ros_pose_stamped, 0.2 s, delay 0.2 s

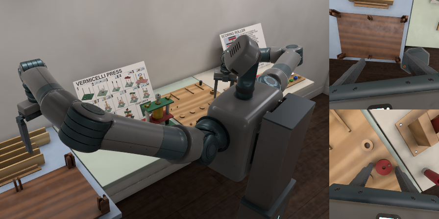R 446 -592 32, 0 0 -100, -84 -54 0, 75. L 501 518 341, 0 0 -100, 0 -100 0, 128. Base. Camera -373 969 1080, 52 -65 -56, -77 -64 3
right_pose: {position: {x: 0.4459, y: -0.5923, z: 0.0319}, orientation: {x: -0.878, y: 0.479, z: 0.003, w: 0.001}}
right_gripper: {position: 0.0747}
left_pose: {position: {x: 0.5010, y: 0.5183, z: 0.3411}, orientation: {x: 1.000, y: 0.000, z: -0.001, w: 0.000}}
left_gripper: {position: 0.1280}
base: {forward: 0.0000, left: 0.0000, turn_left: 0.000}

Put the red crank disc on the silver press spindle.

right_pose: {position: {x: 0.4461, y: -0.5926, z: 0.0230}, orientation: {x: -0.878, y: 0.479, z: 0.001, w: 0.002}}
left_pose: {position: {x: 0.5008, y: 0.5184, z: 0.3411}, orientation: {x: 1.000, y: 0.000, z: -0.001, w: 0.000}}
